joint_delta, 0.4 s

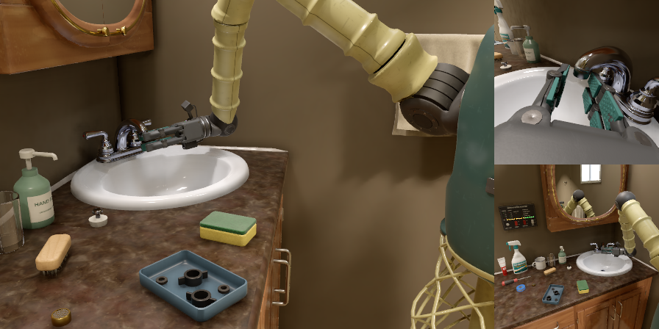R joints 139 34 -61 116 -56 91 38, 507 -788 83, 99 -11 -13, -14 -96 -23, 36. Torso joints 507. Camera 1003 316 397, -57 -76 -31, -80 60 1

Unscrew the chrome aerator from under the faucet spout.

R492523496461440544503466
